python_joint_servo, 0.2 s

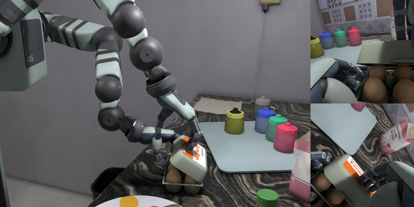R joints 135 -15 -26 109 -27 -3 12, 517 -247 106, -20 2 -98, 97 -10 -21, 61, tips 12 3 104, 18 76 105, 3 76 105, -11 76 102. L joints 84 -24 61 67 55 58 41, 529 -193 21, 47 -53 -71, -85 -49 -19, 42, tips 12 -6 104, 17 -74 105, 4 -48 105, -10 -56 102. Torso joints 608. Camera 480 -899 390, -1 96 -29, 100 0 -1
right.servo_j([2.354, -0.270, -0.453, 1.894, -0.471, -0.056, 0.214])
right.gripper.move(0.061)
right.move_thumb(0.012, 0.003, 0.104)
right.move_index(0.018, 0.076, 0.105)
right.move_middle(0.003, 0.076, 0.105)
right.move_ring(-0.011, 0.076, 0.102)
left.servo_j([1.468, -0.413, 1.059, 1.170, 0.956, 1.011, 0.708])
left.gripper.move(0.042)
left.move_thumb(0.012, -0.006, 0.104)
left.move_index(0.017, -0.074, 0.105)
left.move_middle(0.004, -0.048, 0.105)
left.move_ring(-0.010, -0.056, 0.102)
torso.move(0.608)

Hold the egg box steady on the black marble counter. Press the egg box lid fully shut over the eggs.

right.servo_j([2.368, -0.235, -0.393, 1.958, -0.405, -0.005, 0.173])
right.move_thumb(0.012, 0.002, 0.104)
right.move_ring(-0.010, 0.077, 0.102)
left.servo_j([1.465, -0.413, 1.056, 1.167, 0.950, 1.008, 0.707])
left.gripper.move(0.027)
left.move_thumb(0.013, -0.013, 0.104)
left.move_index(0.017, -0.071, 0.105)
left.move_middle(0.004, -0.044, 0.105)
left.move_ring(-0.010, -0.054, 0.102)
